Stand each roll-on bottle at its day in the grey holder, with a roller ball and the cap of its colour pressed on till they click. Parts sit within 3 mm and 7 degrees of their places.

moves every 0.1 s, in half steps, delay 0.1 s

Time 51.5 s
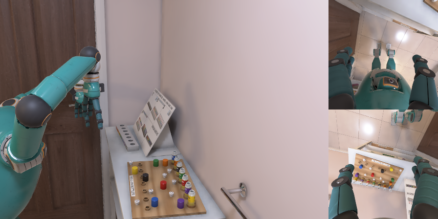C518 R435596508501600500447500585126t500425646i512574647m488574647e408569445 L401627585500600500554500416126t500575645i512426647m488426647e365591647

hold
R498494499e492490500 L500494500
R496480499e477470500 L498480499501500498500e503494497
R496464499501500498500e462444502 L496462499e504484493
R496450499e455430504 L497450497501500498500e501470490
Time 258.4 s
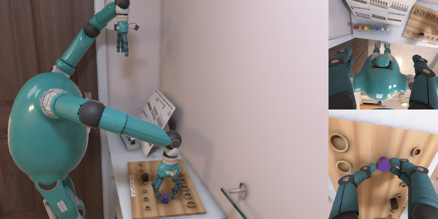C518 R505669493494600498406494467029t500477645i512523646m488522646e442582479 L447548623500600500534500406126t500575645i512426647m488426647e398525668

Rt500512496i500490497m500490497
Rt500501500i500499500m500498500
Rt500506499i500496500m500495499
R500502500t500514495i500489497m500489497
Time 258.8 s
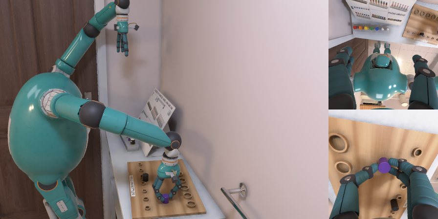C518 R505670493494600498406494467021t500481644i512519645m488518645e442583479 L447548623500600500534500406126t500575645i512426647m488426647e398525668

Rt500519492i500485495m500485495
hold
Rt500519492i500484495m500484495
hold
Rm500484494
hold
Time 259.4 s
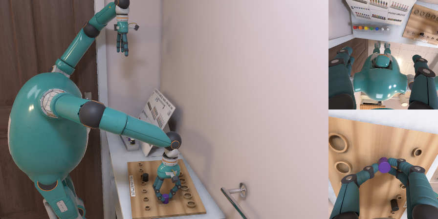C518 R505670493494600498406494467017t500483644i512517646m488516646e442583479 L447548623500600500534500406126t500575645i512426647m488426647e398525668

hold
R500480500
R498456504
R494422519
R485404539
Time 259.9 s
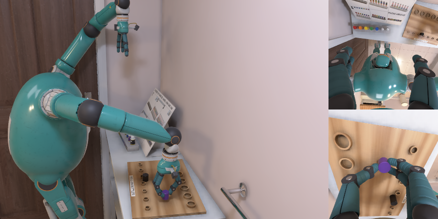C518 R505661494494600498406494467017t500483644i512517646m488516646e440579478 L447548623500600500534500406126t500575645i512426647m488426647e398525668

R476414572
R464442601
R458472616
R456490622500498502500
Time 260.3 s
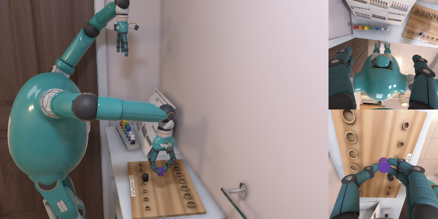C518 R498648514495600498406495467017t500483644i512517646m488516646e438575478 L447548623500600500534500406126t500575645i512426647m488426647e398525668

R454498623e531498524
R454500622e541500533
R456500624e548500542
R456500624e555506551
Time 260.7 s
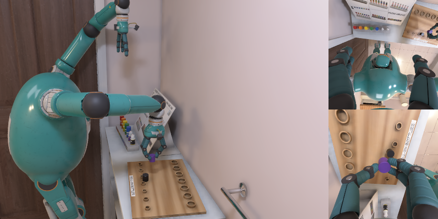C518 R488648541495600498406494466017t500483644i512517646m488516646e447576485 L447548623500600500534500406126t500575645i512426647m488426647e398525668

R456500622e558508559
R454502622
R456498624
R456500624
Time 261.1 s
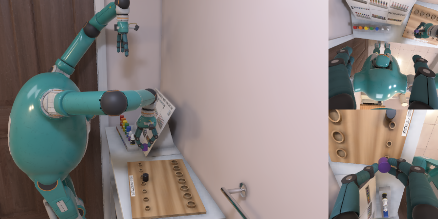C518 R480648564494600498406494467017t500483644i512517646m488516646e456577495 L447548623500600500534500406126t500575645i512426647m488426647e398525668

R456500622
R456500622e548502608
R456500622500500500500e539500615
R456500622e530504620
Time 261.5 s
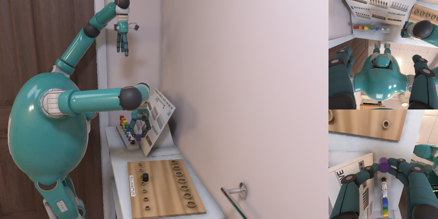C518 R470648594494600497406494467017t500483644i512517646m488516646e470579523 L447548623500600500534500406126t500575645i512426647m488426647e398525668

R458498622e520504621
R458502618e510506620
R462504604
R468504587
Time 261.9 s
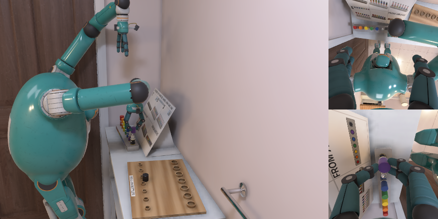C518 R461648620494600497406494467017t500483644i512517646m488516646e473580548 L447548623500600500534500406126t500575645i512426647m488426647e398525668

R479508558
R488510533i500484493
R496508514
hold
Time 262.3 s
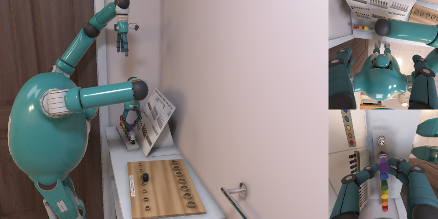C518 R458650629494600498406494467016t500483644i512517646m488516646e472581557 L447548623500600500534500406126t500575645i512426647m488426647e398525668

hold
hold
R498508500
R498518500
R500522500
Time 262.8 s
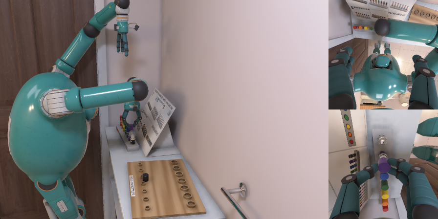C518 R458650629494600498406494467016t500483644i512517646m488516646e472582557 L447548623500600500534500406126t500575645i512426647m488426647e398525668

R500522500
R500524500
R500526500
R500524500
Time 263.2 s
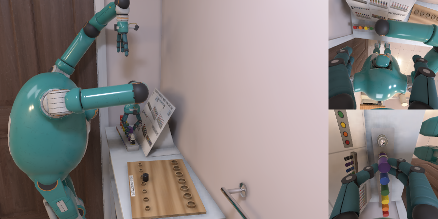C518 R458656629494600498406494467016t500483644i512517646m488516646e472585558 L447548623500600500534500406126t500575645i512426647m488426647e398525668

R500518500
R500516500
R500516500
hold
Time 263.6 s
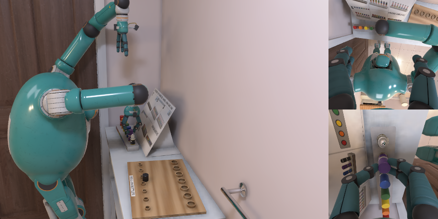C518 R458658629494600498406494467016t500483644i512517645m488516645e472586558 L446548623500600500534500406126t500575645i512426647m488426647e398525668

R500514498
hold
hold
R500510498t500510497i500492498m500492498
R500504498t500500501i500499500m500499500
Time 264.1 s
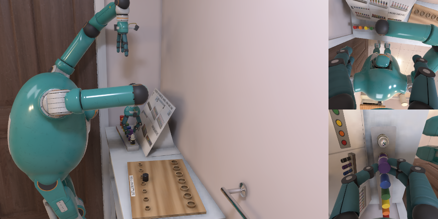C518 R458658629494600498406494467017t500483644i512517645m488516645e472586558 L447548623500600500534500406126t500575645i512426647m488426647e398525668

R500502498t500498500i500501500m500501500
R500500500t500498500i500502500m500502500
R500498500t500497499i500503500m500503500
R500494500i500503500m500503500
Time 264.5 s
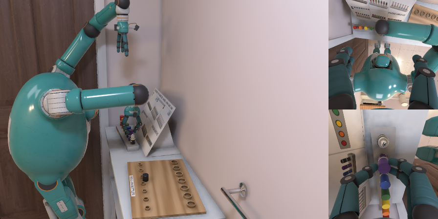C518 R458658629494600498406494467022t500480645i512519645m488519646e472586558 L447548623500600500534500406126t500575645i512426647m488426647e398525668

R500480496t500498500
R504468486m500502500
R513468453t500499500m500502500
R524478418t500498500i500502500m500503500
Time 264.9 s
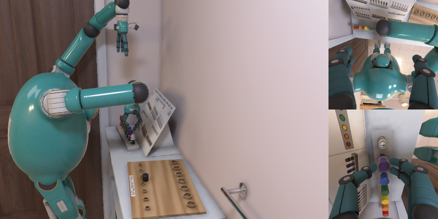C518 R458653627495600498406494466026t500478644i512522645m488521646e472584556 L447548623500600500534500406126t500575645i512426647m488426647e398525668

R530490393t500497501i500502501
R534498381t500497501i500503501m500502501
R534500379
R534500379e474486380
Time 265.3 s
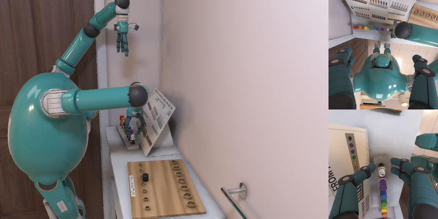C518 R465651603495600499406494467032t500475645i512524646m488524646e473581534 L447548623500600500534500406126t500575645i512426647m488426647e398525668

R532500379
R534500379
R534502379
R534502381t500499500
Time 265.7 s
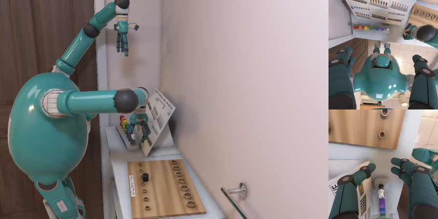C518 R472651577494600498406494467033t500475645i512525646m488525647e465579509 L447548623500600500534500406126t500575645i512426647m488426647e398525668

R534502381
R536504381
R536512381500502500500
R533520387
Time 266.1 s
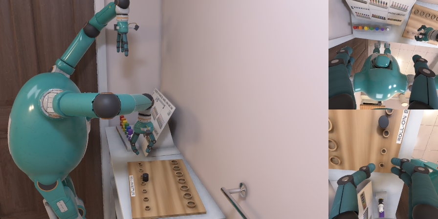C518 R479652550494600498406494467034t500474645i512525646m488525647e452578489 L447548623500600500534500406126t500575645i512426647m488426647e398525668

R525534408e459494467
R517546436
R512542465
R504532486
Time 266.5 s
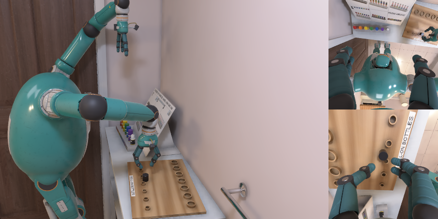C518 R484660532494600498406494467034t500474645i512525646m488525647e442577480 L447548623500600500534500406126t500575645i512426647m488426647e398525668

R500516498
hold
hold
hold
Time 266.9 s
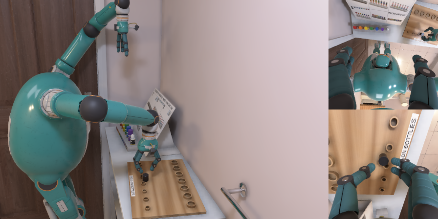C518 R484662531494600498406494467034t500474645i512525646m488525647e442578480 L447548623500600500534500406126t500575645i512426647m488426647e398525668

R500510500
R500522498
R500530498
R500532500t500503500i500497500m500497500
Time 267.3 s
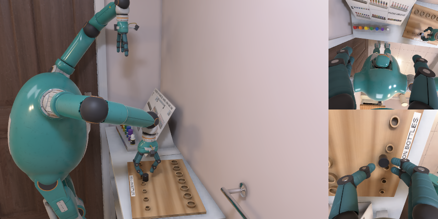C518 R484665531494600498406494467034t500474645i512525646m488525647e443579480 L447548623500600500534500406126t500575645i512426647m488426647e398525668

R498526500t500505499m500495499
R498516500t500502500m500498500
R500508500t500506499i500496499m500495499
Rt500512496i500490497m500490497
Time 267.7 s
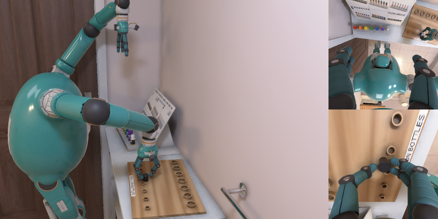C518 R484670531494600498406494467027t500477645i512522646m488521646e444581481 L447548623500600500534500406126t500575645i512426647m488426647e398525668

Rt500499500i500501500m500501500
Rt500497501i500502501m500502501
Rt500506499i500496499m500495499
Rt500516494i500488496m500487496
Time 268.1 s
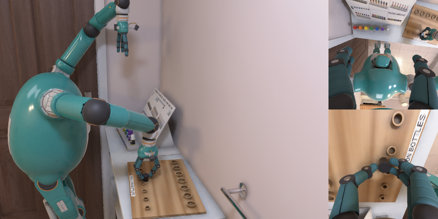C518 R484670531494600498406494467022t500480644i512520646m488519646e444581481 L447548623500600500534500406126t500575645i512426647m488426647e398525668

Rt500521491i500483494m500483494
hold
Rt500519492i500484495m500484494
hold
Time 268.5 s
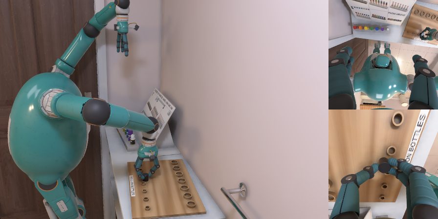C518 R484670531494600498406494467017t500483644i512517645m488516646e444581481 L447548623500600500534500406126t500575645i512426647m488426647e398525668

hold
R500480500
R498454504
R494422519
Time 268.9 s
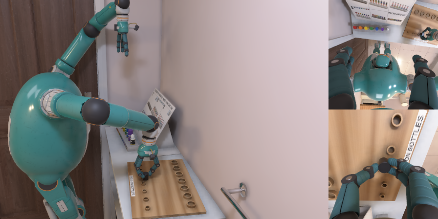C518 R484667531494600498406494467017t500483644i512517646m488517646e444580481 L447548623500600500534500406126t500575645i512426647m488426647e398525668

R489404541
R479416576
R472444605e549490546
R468472621e567498566
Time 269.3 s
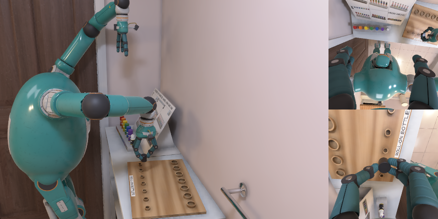C518 R481650544495600498406494467017t500483644i512517646m488517646e444576482 L446548623500600500534500406126t500575645i512426647m488426647e398525668

R467490627e573506581
R465498627e572510591
R465500627500500500500e569510603
R465502627e562510612
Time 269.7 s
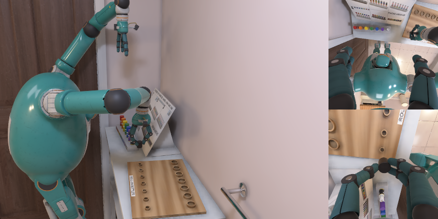C518 R473648575494600497406494467017t500483644i512517646m488516646e463577504 L447548623500600500534500406126t500575645i512426647m488426647e398525668

R467498629e551506617
R465500629e540506623
R465502625
R471502611
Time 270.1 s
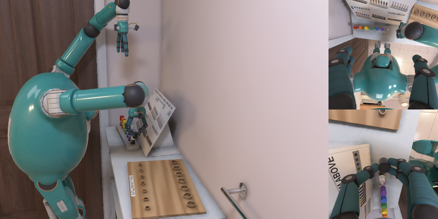C518 R466648599494600497406494467017t500483644i512517646m488516646e470578524 L447548623500600500534500406126t500575645i512426647m488426647e398525668

R475506592
R483508560
R490510533
R496508514
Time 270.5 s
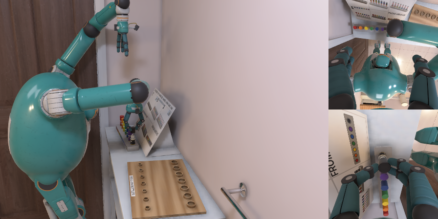C518 R462649616494600498406494467017t500483644i512517646m488516646e473580544 L447548623500600500534500406126t500575645i512426647m488426647e398525668

hold
hold
R500510500
R500518500
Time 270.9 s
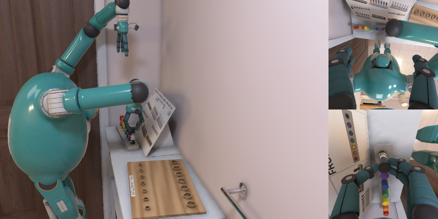C518 R462650618494600498406494467017t500483644i512517646m488516646e473581546 L447548623500600500534500406126t500575645i512426647m488426647e398525668

R500522500
R500522500
R500526500
R500526500
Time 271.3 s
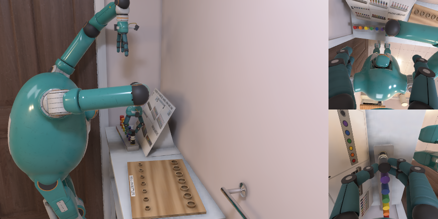C518 R462655618494600498406494467017t500483644i512517646m488516646e473583546 L447548623500600500534500406126t500575645i512426647m488426647e398525668

R500522500
R500518500
R500516500
R500516500
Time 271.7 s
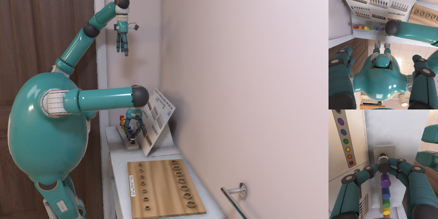C518 R462658618495600498406494467017t500483644i512517646m488516646e473585547 L446548623500600500534500406126t500575645i512426647m488426647e398525668

R500516500
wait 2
R500510498t500514494i500488496m500488496
R500504498t500505498i500496499m500496499
R500502500t500499500i500501500m500501500
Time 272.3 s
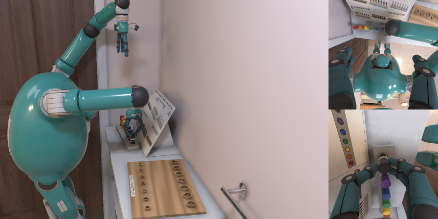C518 R462658618494600498406494467017t500483644i512518646m488517646e473586547 L447548623500600500534500406126t500575645i512426647m488426647e398525668

R500500500t500498500i500502500m500502500
Rt500497500i500503500m500503500
R500496500t500499500i500499500m500500499
R500482500t500495500i500504500m500505500
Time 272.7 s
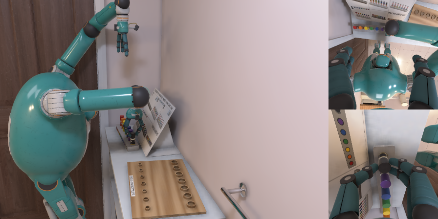C518 R462658618494600498406494467022t500481644i512520646m488519646e473586547 L447548623500600500534500406126t500575645i512426647m488426647e398525668

R500464500t500494501i500505501m500507501
R502436498t500494501i500506500
R503412492t500494501i500505500m500505500
R509404475t500488501i500512500m500512500
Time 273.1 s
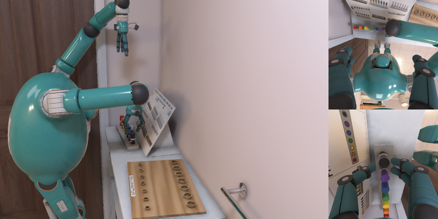C518 R462650618494600498406494467033t500475645i512525646m488525646e473581546 L447548623500600500534500406126t500575645i512426647m488426647e398525668

R515412457t500488500i500512500m500512500
R520436448t500491500e488460448
R520458448i500504500e490472450
R515476459
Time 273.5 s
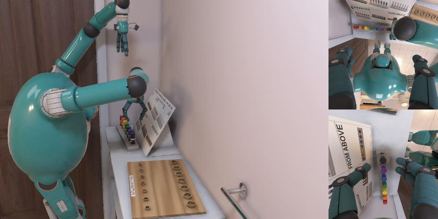C518 R464632610494600499406494467057t500463645i512536646m488536646e471571537 L447548623500600500534500406126t500575645i512426647m488426647e398525668

R509488475
R503494488498500500500
hold
hold
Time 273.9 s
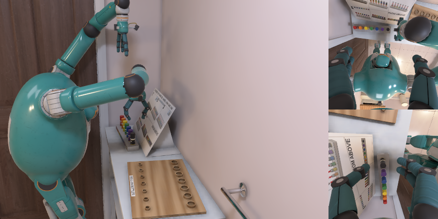C518 R467628603494600498406494467059t500461645i512537646m488538646e470570530 L447548623500600500534500406126t500575645i512426647m488426647e398525668

hold
hold
hold
hold
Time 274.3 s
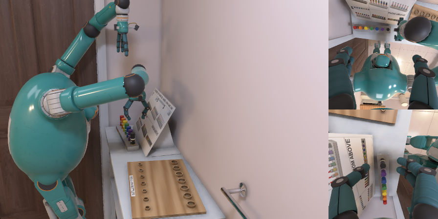C518 R467628603494600498406494467059t500461645i512537646m488538646e470569531 L447548623500600500534500406126t500575645i512426647m488426647e398525668

hold
hold
hold
hold
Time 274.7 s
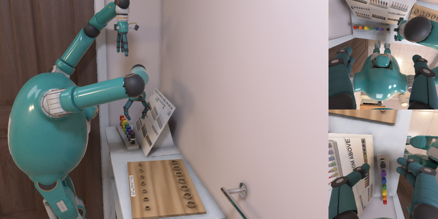C518 R467628604494600498406494467059t500461645i512537646m488538646e470569531 L447548623500600500534500406126t500575645i512426647m488426647e398525668

done
